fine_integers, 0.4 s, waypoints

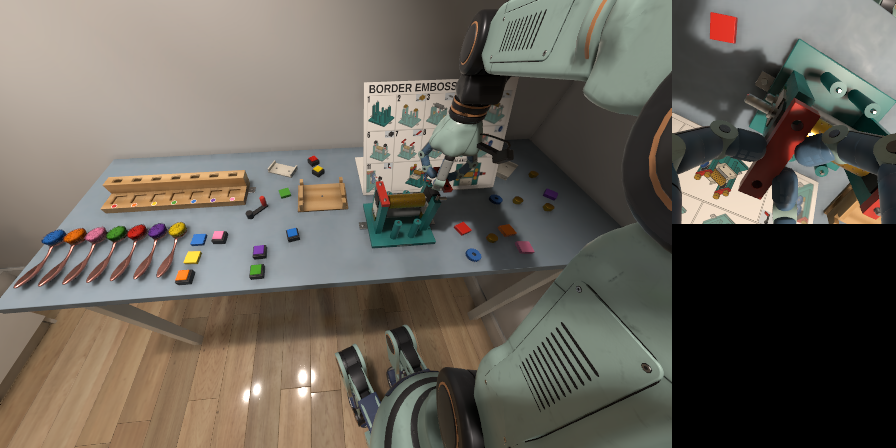R 362 -166 157, -3 -2 -100, 25 97 -3, 20, tips 0 -22 132, 14 9 132, -13 9 131. Base. Camera 76 185 507, 57 -20 -80, -34 -94 0
36219,-16564,15693,-3971,-30886,385,1994,0,-2178,13231,1364,873,13170,-1346,854,13148,0,0,0

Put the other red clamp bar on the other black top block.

36410,-15845,14366,-3918,-30880,282,468,0,-1820,13019,1301,631,13083,-1312,540,13014,8,17,0
